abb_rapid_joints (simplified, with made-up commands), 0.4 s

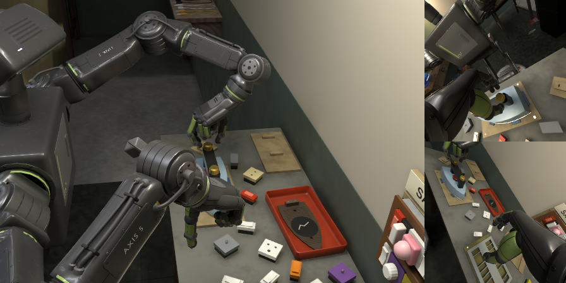R joints 129 78 -95 120 108 -78 11, 378 -276 212, 0 0 -100, 82 57 0, 68, tips 15 5 125, 24 88 126, 6 88 126, -10 40 66, -21 39 59. L joints 117 18 -119 69 149 -107 -130, 438 116 139, 0 0 -100, 100 8 0, 35, tips 15 -22 124, 24 -71 125, 6 -72 125, -10 -41 59, -22 -41 53. Torso joints 270. Base. Camera 271 -856 782, 15 82 -55, 99 -16 3
T_ROB_R: MoveAbsJ [128.8,78.3,-94.6,119.9,107.6,-78.0,11.3], v10, fine, tool0;
T_ROB_R: g_MoveTo 68.1;
T_ROB_R: Set_thumb [15.3,5.2,124.7];
T_ROB_R: Set_index [24.1,88.1,125.7];
T_ROB_R: Set_middle [6.1,88.5,125.5];
T_ROB_R: Set_ring [-9.7,40.2,65.6];
T_ROB_R: Set_little [-21.4,39.4,59.2];
T_ROB_L: MoveAbsJ [117.5,17.6,-118.6,69.4,149.1,-107.3,-130.0], v10, fine, tool0;
T_ROB_L: g_MoveTo 34.6;
T_ROB_L: Set_thumb [14.5,-21.8,124.1];
T_ROB_L: Set_index [24.2,-71.1,125.0];
T_ROB_L: Set_middle [5.8,-71.8,125.2];
T_ROB_L: Set_ring [-9.6,-41.4,58.7];
T_ROB_L: Set_little [-21.8,-40.7,53.3];
Set_torso [270.2];
Set_base [0.0,0.0,0.0];

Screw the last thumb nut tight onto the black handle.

T_ROB_R: MoveAbsJ [128.8,78.4,-94.6,119.9,107.6,-78.1,11.2], v10, fine, tool0;
T_ROB_R: g_MoveTo 68.2;
T_ROB_R: Set_thumb [15.2,4.7,124.7];
T_ROB_R: Set_index [24.2,88.3,125.7];
T_ROB_R: Set_middle [6.1,89.4,125.5];
T_ROB_R: Set_little [-21.0,39.5,59.3];
T_ROB_L: MoveAbsJ [112.1,34.6,-105.1,82.2,144.7,-86.8,-85.4], v200, fine, tool0;
T_ROB_L: g_MoveTo 36.7;
T_ROB_L: Set_thumb [15.0,-21.3,124.1];
T_ROB_L: Set_index [24.1,-72.8,125.5];
T_ROB_L: Set_middle [5.8,-72.7,125.6];
T_ROB_L: Set_ring [-9.6,-40.7,64.3];
T_ROB_L: Set_little [-21.1,-38.8,58.2];
Set_base [0.0,0.1,0.0];
